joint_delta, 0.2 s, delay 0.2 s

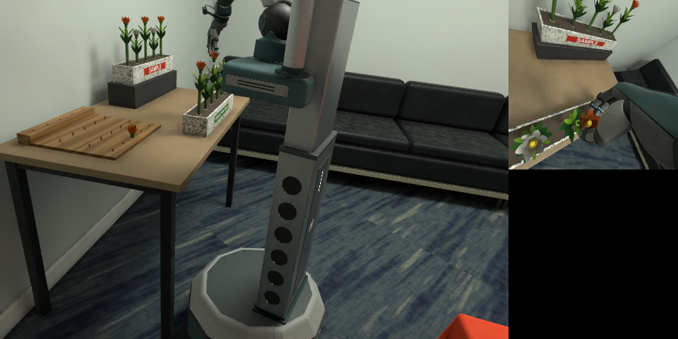R joints 41 30 103 26 1, 477 -347 1068, -19 19 -96, 71 -65 -27, 29, tips 15 22 124, 24 65 126, 7 67 125. Torso joints 752. Base. Camera -341 1052 1281, 34 -84 -43, -90 -42 11

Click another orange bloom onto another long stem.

R500516499486516485t501513497i498492498m500494498 B500500500
